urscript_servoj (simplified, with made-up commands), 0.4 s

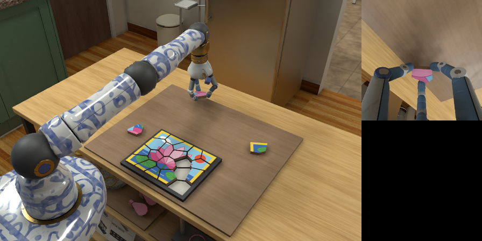R joints 14 74 50 31 -50 83 -103, 713 -50 53, 5 -2 -100, -39 92 -4, 42, tips 0 -28 146, 25 14 146, -26 15 146. Torso joints 504. Base. Camera -230 -684 828, 62 48 -62, 60 -80 -2
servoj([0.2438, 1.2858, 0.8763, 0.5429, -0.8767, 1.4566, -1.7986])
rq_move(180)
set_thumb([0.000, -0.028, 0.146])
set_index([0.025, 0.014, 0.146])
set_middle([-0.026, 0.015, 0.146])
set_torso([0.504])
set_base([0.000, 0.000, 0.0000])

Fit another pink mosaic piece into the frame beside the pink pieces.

servoj([0.4692, 1.0641, 0.8577, 1.0482, -0.8083, 1.3450, -1.0652])
rq_move(207)
set_thumb([0.000, -0.020, 0.144])
set_index([0.013, 0.007, 0.142])
set_middle([-0.015, 0.008, 0.143])
set_base([0.000, 0.000, -0.0001])
